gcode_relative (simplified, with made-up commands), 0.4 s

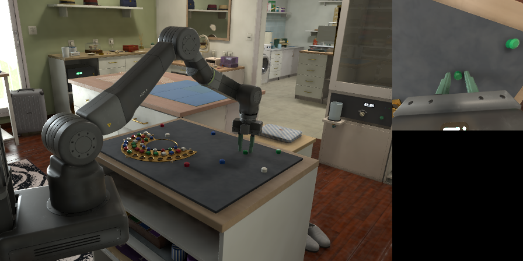R 713 190 30, 0 0 -100, 69 -72 0, 33. Base. Camera 40 -846 533, 38 86 -33, 92 -39 2

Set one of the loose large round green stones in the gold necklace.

G91 G1 X-0.7 Y-0.5 Z-1.6 A0.0 B0.0 C0.0 S0.0
